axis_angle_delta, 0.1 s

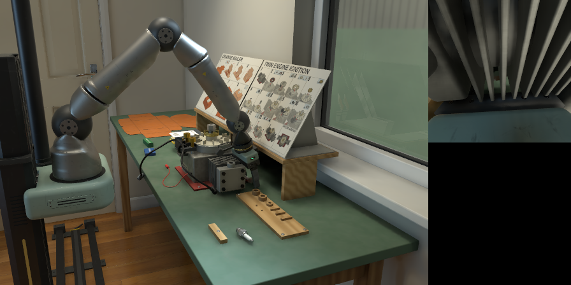R 605 -58 20, 25 8 -96, -8 100 6, 81. Base. Camera 42 -1212 539, 33 90 -29, 94 -35 0

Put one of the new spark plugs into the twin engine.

position: 0.1 -0.1 -0.1; rotation: 0.02 0.39 -0.92 0.5; gripper: 7.7
base: 0.0 0.0 0.0
